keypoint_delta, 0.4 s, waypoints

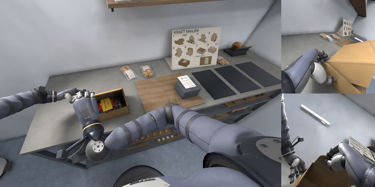R -245 373 279, -40 46 79, -21 -89 41, 0, tips 16 43 123, 21 55 124, 9 54 126, -13 53 122, -27 56 109. L -331 526 387, 79 57 -23, -28 0 -96, 63, tips 15 -8 125, 21 -85 125, 4 -86 125, -12 -86 122, -28 -88 109. Base. Head -16 50. Camera 1421, 0 77 64, 100 0 0

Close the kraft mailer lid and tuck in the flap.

R504526488496479510497477507t504532481i499487494m497486493r501493497l501499499 L500500500501500504499500496t500500500i501501500m500500500r500500500l500501500 B500500500 E500500
